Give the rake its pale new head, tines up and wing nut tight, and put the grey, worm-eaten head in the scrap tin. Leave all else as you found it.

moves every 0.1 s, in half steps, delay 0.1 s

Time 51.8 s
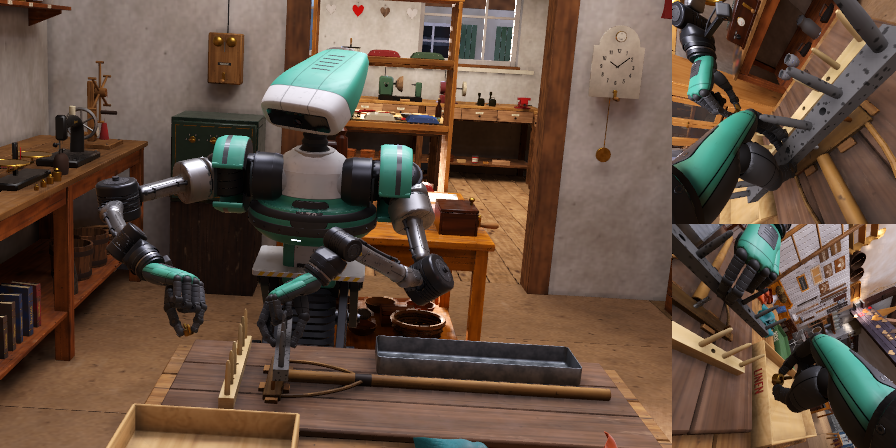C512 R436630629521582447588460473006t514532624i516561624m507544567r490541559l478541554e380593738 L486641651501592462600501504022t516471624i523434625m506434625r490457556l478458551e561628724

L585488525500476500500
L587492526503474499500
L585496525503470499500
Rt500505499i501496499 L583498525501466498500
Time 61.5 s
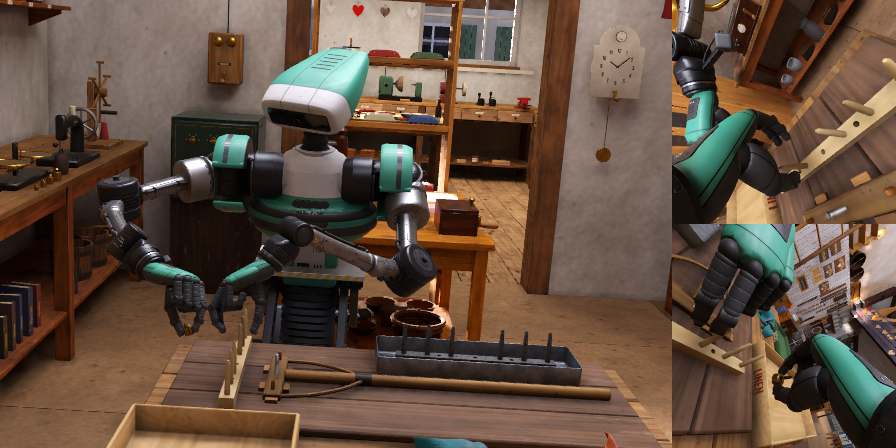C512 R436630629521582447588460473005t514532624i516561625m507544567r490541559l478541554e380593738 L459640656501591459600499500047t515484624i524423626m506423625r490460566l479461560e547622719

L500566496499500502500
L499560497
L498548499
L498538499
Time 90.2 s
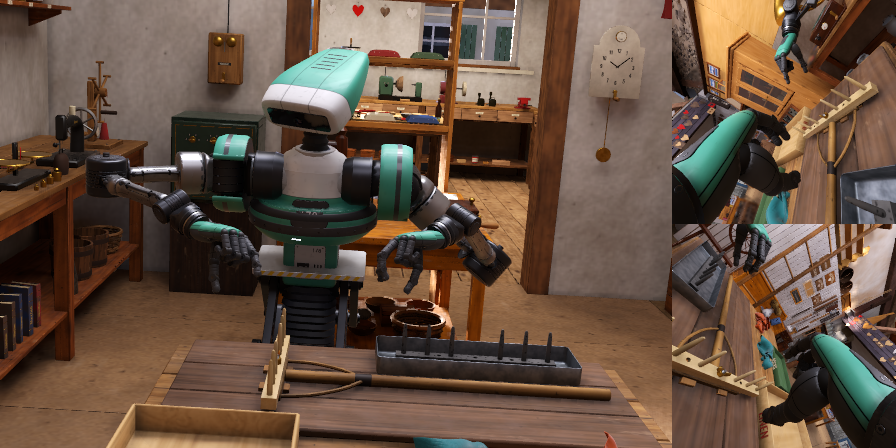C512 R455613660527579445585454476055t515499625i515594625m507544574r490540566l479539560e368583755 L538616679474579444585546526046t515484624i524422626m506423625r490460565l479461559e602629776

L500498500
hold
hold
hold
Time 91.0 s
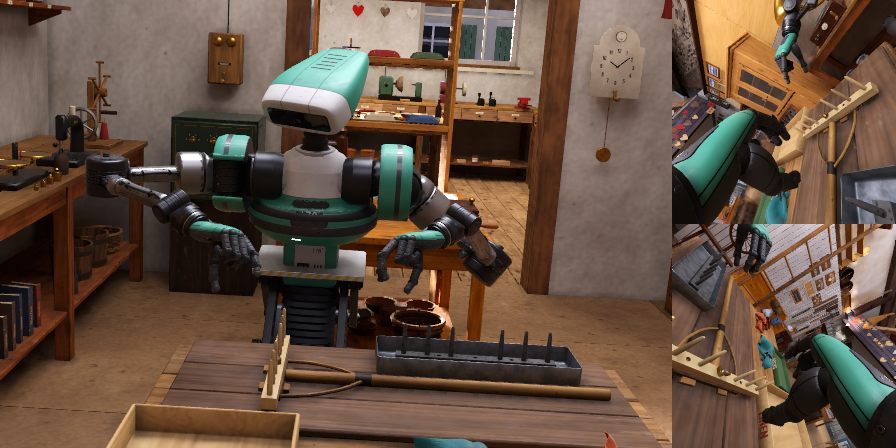C512 R455614660527579445585454476055t515499625i515594625m507544574r490540566l479539560e368583755 L538616679474579445585546526046t515484624i524422626m506423625r490460565l479461559e602629776

hold
hold
hold
hold
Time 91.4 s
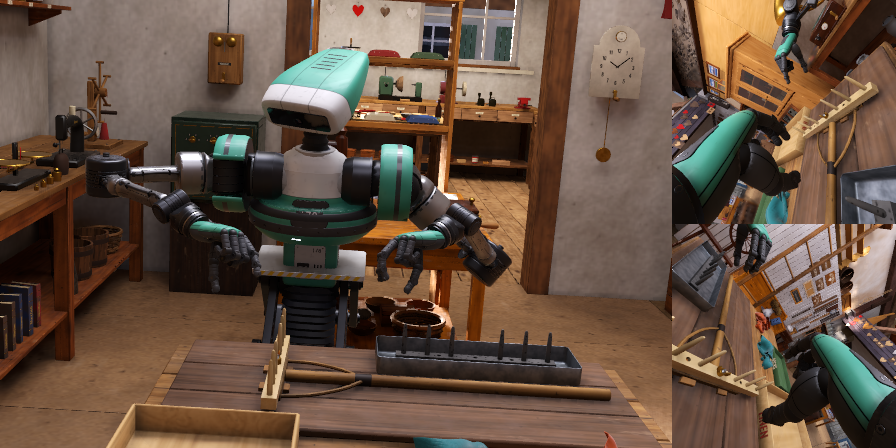C512 R455614660527579445585454476055t515499625i515594625m507544574r490540566l479539560e368583755 L538616679474579445585546526046t515484624i524422626m506423625r490460565l479461559e602629776

done
